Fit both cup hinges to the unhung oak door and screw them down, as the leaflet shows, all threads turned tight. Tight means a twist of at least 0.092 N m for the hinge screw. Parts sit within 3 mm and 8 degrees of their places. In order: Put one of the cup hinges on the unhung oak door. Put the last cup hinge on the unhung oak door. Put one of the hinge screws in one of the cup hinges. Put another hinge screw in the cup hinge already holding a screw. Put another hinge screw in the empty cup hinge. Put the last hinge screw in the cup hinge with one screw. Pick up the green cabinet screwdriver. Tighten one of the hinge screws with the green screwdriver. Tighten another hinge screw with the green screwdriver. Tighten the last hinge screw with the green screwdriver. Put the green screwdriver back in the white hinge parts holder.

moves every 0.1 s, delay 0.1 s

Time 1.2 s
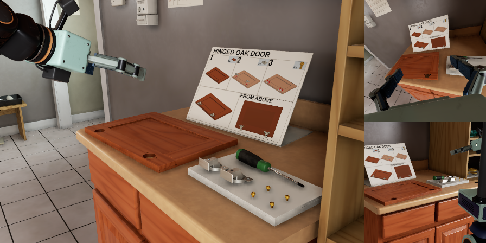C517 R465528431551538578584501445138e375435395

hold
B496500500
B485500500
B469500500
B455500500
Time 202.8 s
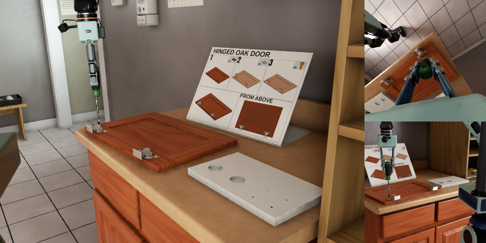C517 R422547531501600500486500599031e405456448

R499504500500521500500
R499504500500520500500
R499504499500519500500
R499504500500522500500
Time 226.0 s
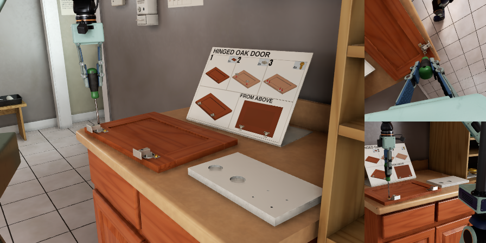C517 R422548531501600500403501474031e412456447

R499503502501558500500
R499503502501558499500e485500505
R499503501501558499500
R499503501501558499500
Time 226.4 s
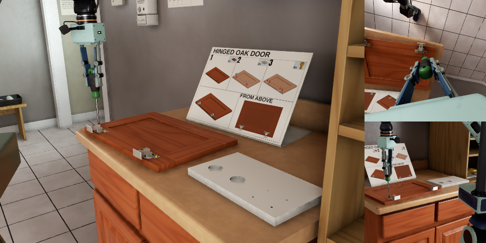C517 R422548532501600499417501556031e407456448

R500503501501558500500
R500503501501558500500
R500503501501558499500
R500503500501558499500
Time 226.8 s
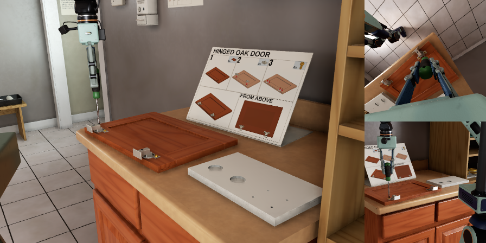C517 R422548532500600499488501599031e403456450

R500503500501558499500
R500503500501554499500
R499502500501534499500
hold
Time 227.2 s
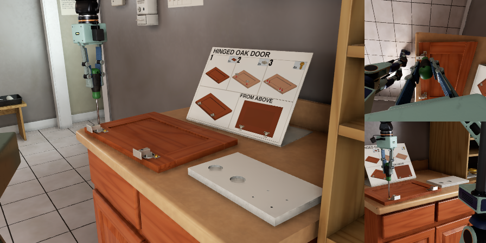C517 R423549532500600499566501575031e398457451

R500502500500502500500
R500502501
hold
hold
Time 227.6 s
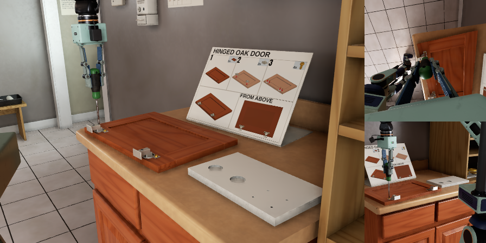C517 R423549532500600499574501568031e398457451

R499497500
R500493500501496500500
R500492500500476501500
R500497499500455501500
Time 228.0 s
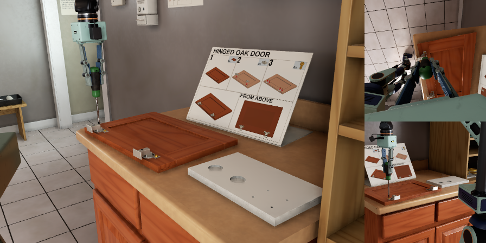C517 R423547532500600500569500572031e397456450

R500500500499445501500
R499500499499443501500
R500499499499444502500
R500500499500444502500
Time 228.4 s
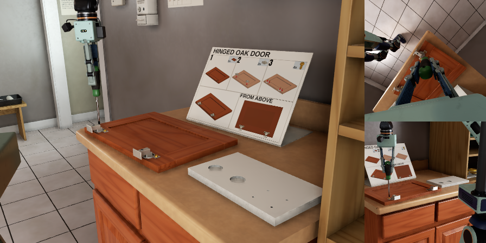C517 R422547532500600500495500600031e402456449

R500500500500444502500
R500500500499442501500e507500498
R500500500499443501500
R500500500499443501500
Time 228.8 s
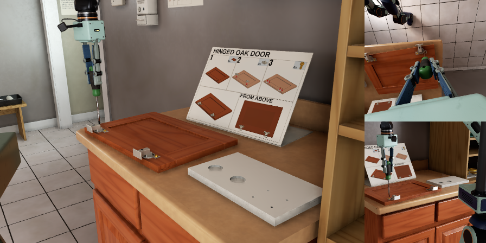C517 R422547531500600500421500562031e406455448

R501500499500443501500
R500499499500443501500
R500499500499442501500
R500500500499444501500
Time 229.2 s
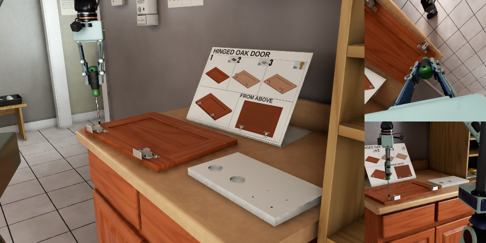C517 R422546531500600500402500481031e411455446

R500501500499443502500
R500500499499442501500
R500499500500443501500
R500500500499444501500
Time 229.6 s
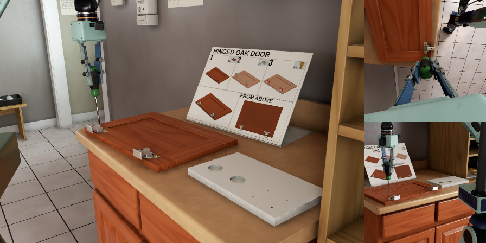C517 R422546531500600500450500413031e416456446

R500500499499443501500
R500500500499443501500
R500500499500443501500
R500500500500447502500
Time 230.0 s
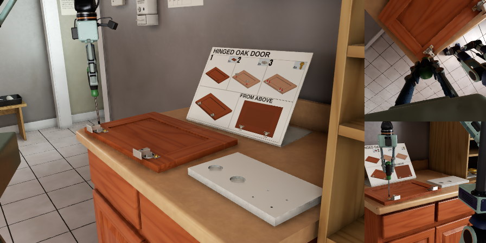C517 R422546531501600500533499405031e421458445

R500500500499467501500
R500500500499488500500
R499500500500498500500
hold
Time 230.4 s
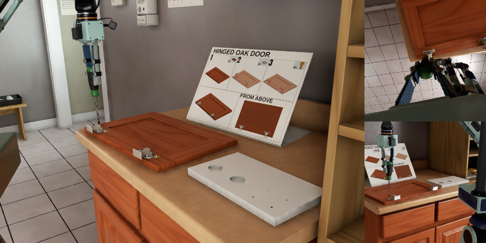C517 R422547531500600499567499426031e425459445

hold
R500505500500500500500
R499509500500503500500
R499507500500519500500
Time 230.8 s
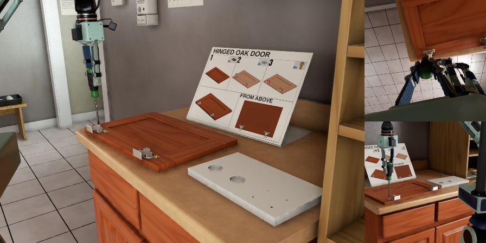C517 R422548531500600500567500426031e425459445

R499503500501537499500
R498503500501546499500
R498503500501548499500
R498503501500548500500
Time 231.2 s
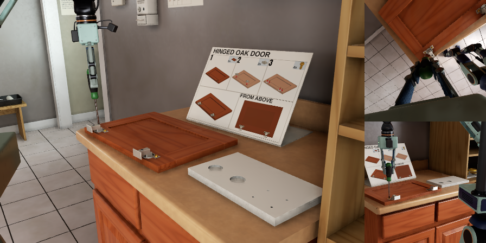C517 R422549530501600500520500402031e422458445

R499503501501547500500
R499503500501543500500
R499503500501538500500
R499503501500536500500
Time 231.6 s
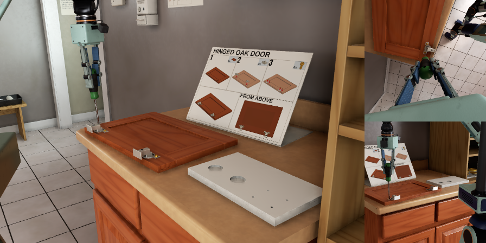C517 R422549531500600500455500411031e418457446

R499503501500535500500
R498503501500535500500e489499503
R498503500500536500500
R498503501500536500500
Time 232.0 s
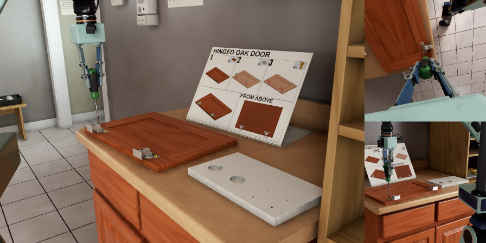C517 R422549531500600500417500444031e414456447

R499503500500535500500
R499503500500535500500
R500500500500490500500
hold
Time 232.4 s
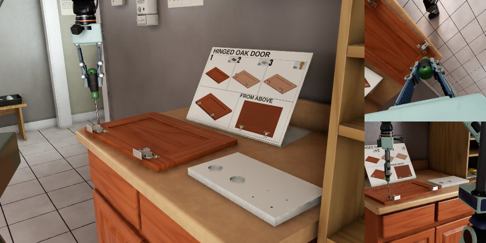C517 R421549531501600500401501484031e410456447

hold
hold
R500500500500500500500
R500501500500505500500
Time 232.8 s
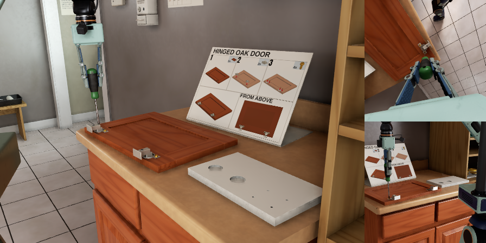C517 R421549531501600500406501465031e412456447

R500502501500517500500
R500503501501522499500
R500503501500514499500
R500503500500504500500
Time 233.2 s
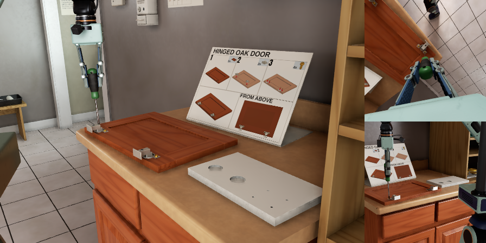C517 R421549532501600500401501486031e411456448

hold
hold
R500501500500496500500
R500499500500491500500
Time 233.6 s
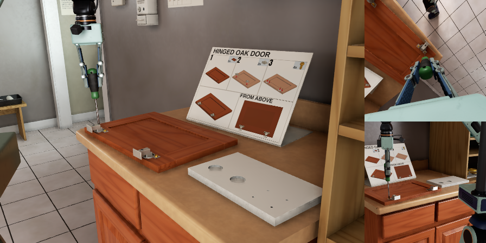C517 R421549532501600500401501486031e411456447

R500494500500493500500
R500487500500497500500
R503475498
R510466493499500499500
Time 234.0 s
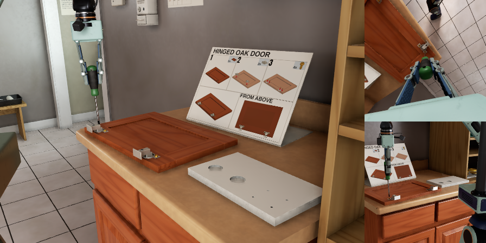C517 R422545531501600500403501478031e411455447

R523469483494499496500
R535478475489499494500
R541489470488499494500
R544496468489499494500
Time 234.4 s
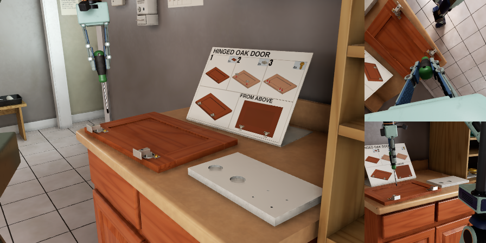C517 R433533523507599490403505476031e412454444

R544498467490498494500
R543499468489498493500
R543500468489499493500
R544502468489499493500
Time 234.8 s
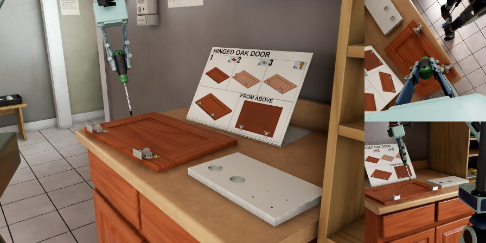C517 R452533510517595475404510472031e415454443

R544504468489497494500
R544506468488496495500
R543507468487496496500
R543508468487496495500
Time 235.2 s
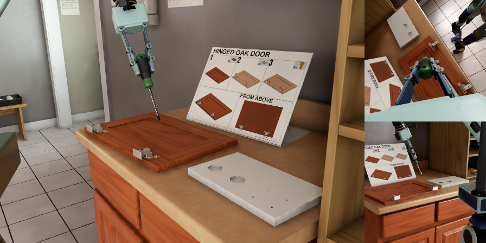C517 R471535496526588461407512466031e419456444

R542509469488496495500
R542509469488496495500
R542510470489496495500
R542512470488495495500
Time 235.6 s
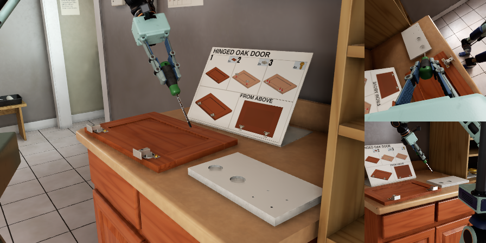C517 R490539482534578448410512459031e425459445

R542514469487495496500
R540516470487496496500
R540518471487497496500
R540519471486497496500
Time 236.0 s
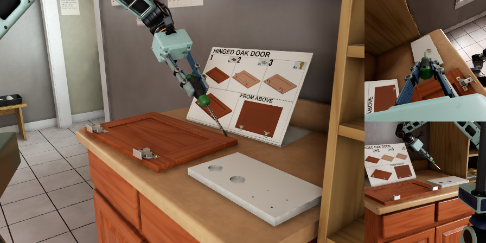C517 R509546469542564436413509452031e431465448

R539521473487496496500
R539523473487496496500
R538525473487497496500
R536527475488497496500
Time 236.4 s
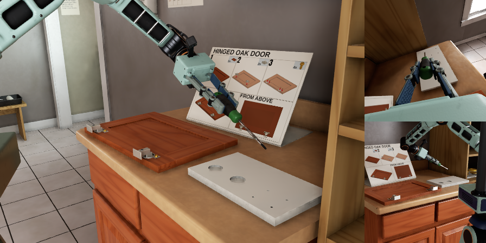C517 R526555457548548427416503447031e439476453

R533528476491497497500
R528528480495498498500
R520524486
R513519491
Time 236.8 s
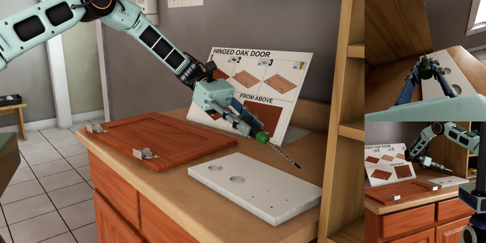C517 R539567447552537423417500444031e447490456

R506509496
R502503499
R500501500
hold
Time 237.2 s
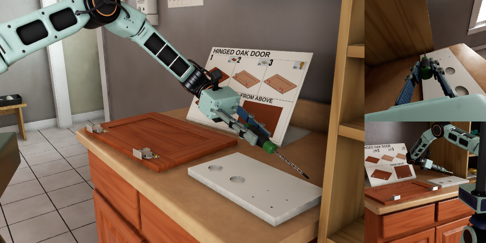C517 R542571446552537423417500444031e449494456

hold
hold
R499505502500500500507
R498511503
R498512504499501500500
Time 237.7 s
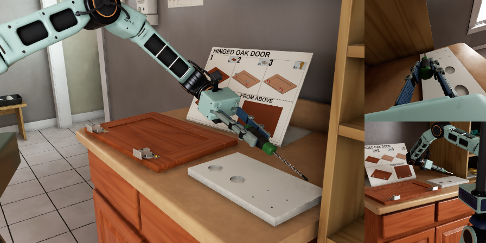C517 R542573446552538423417500444031e450494456

R498510504
R498510504500500500500
R499510503
R499512503
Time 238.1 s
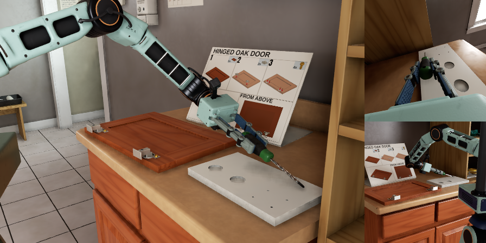C517 R541578448551537423417500445031e450499457

R498515503
R498516503
R498515503
R499512502
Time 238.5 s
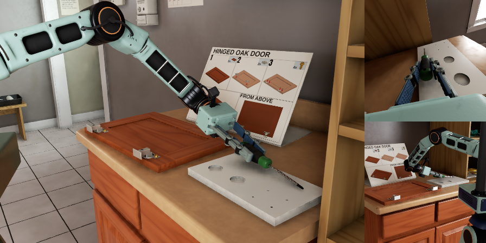C517 R540584449551537422417500445031e451504459

R499509501
R500506500
R500504500
R500503500501500501500
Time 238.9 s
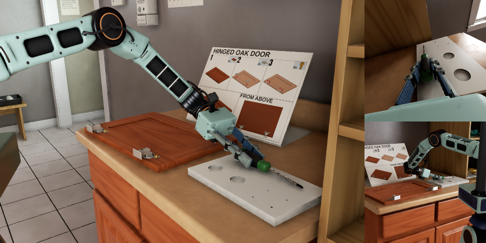C517 R540587449552537423417500445031e451507459

hold
hold
R500500500500500500500
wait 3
R500500500500500500519
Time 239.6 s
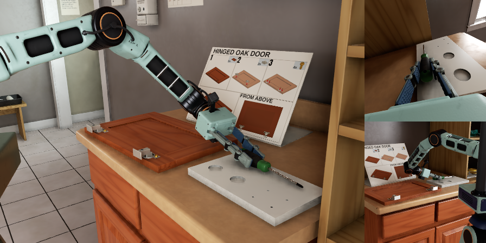C517 R540587449551537423417500445031e451507459

hold
hold
hold
hold
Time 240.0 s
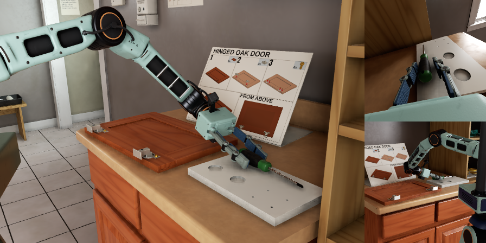C517 R540587449551537423417500445050e451507459

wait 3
R499494502
R498487503
R498481502
R498478500
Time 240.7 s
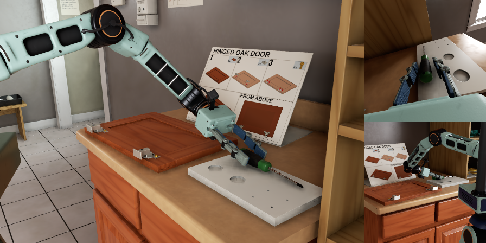C517 R539584450552537423417500445050e450505459

R493476500
R486475501
R482473501
R480471500
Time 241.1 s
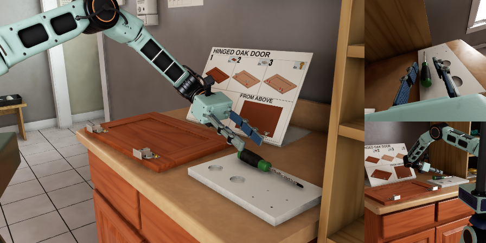C517 R536574450552537423417500444050e447495458

R481471500
R484476500
R491487500
R497495500
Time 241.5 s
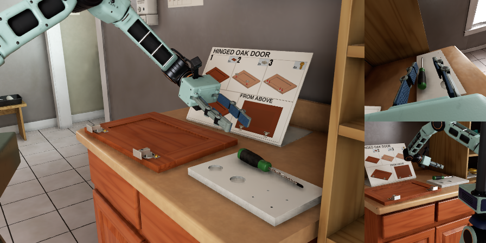C517 R528562450552537423417500444050e441483457

hold
R500500500
hold
hold
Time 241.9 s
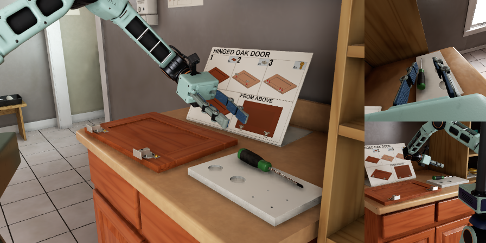C517 R527561450552537423417500444050e440482456

hold
hold
hold
hold
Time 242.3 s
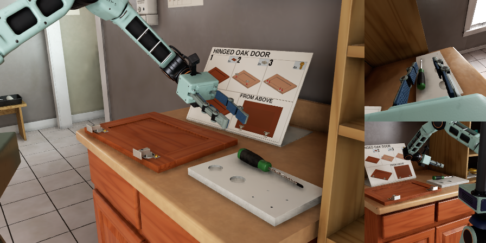C517 R527561450551537423417500445050e440482457

hold
hold
hold
hold
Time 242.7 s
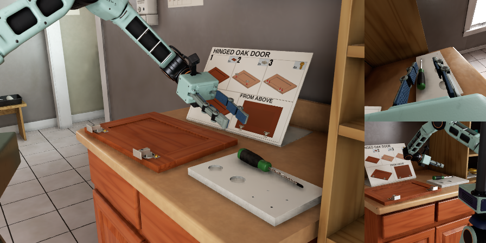C517 R527561450551537423417500445050e440482457

done
